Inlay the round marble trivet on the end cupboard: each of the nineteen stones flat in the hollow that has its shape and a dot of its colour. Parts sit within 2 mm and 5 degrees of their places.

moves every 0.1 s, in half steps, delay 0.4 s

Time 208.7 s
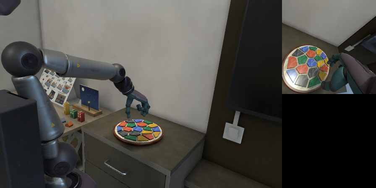C519 R502600475500600500587500550060t515509624i524583625m506584626r490540566l479539560e423528394

done
